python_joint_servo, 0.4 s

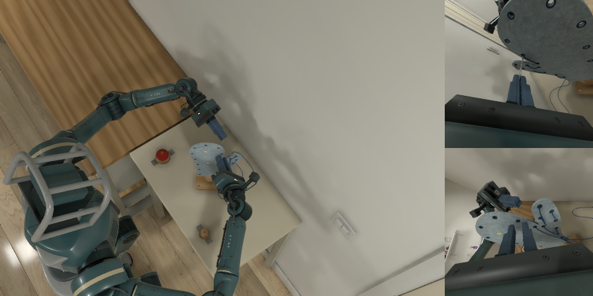R joints 96 41 -96 93 -27 31 -16, 535 0 282, 19 94 -30, 62 -35 -70, 15. L joints 61 33 -38 81 -70 66 -120, 578 81 281, 20 -93 -30, -36 21 -91, 1. Torso joints 404. Base. Camera 205 -553 1754, 22 36 -91, 89 -45 3
right.servo_j([1.684, 0.718, -1.681, 1.629, -0.467, 0.532, -0.276])
right.gripper.move(0.015)
left.servo_j([1.071, 0.584, -0.667, 1.415, -1.214, 1.145, -2.093])
left.gripper.move(0.001)
torso.move(0.404)
base.move(0.000, 0.000, 0.000)

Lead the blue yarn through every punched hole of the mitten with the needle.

right.servo_j([1.686, 0.717, -1.682, 1.629, -0.467, 0.531, -0.274])
left.servo_j([1.052, 0.573, -0.693, 1.513, -1.258, 1.073, -2.005])
left.gripper.move(0.000)
